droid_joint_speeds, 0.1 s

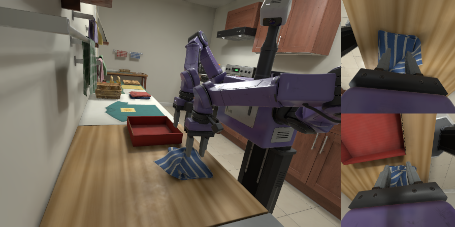R joints 150 19 46 124 -30 -62 -5, 376 -70 110, 7 0 -100, -100 0 -7, 43. L joints 123 45 62 125 -48 -88 2, 398 130 83, 2 0 -100, 99 -11 2, 40. Torso joints 646. Base. Camera 690 623 393, -33 -90 -30, -94 31 11

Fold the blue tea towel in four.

[-0.08, 0.30, -0.18, -0.13, 0.04, -0.24, -0.33, 0.58, -0.27, -0.34, 0.17, -0.50, 0.03, -0.08, -0.36, 0.58, 0.000, 0.000, 0.000, 0.00]
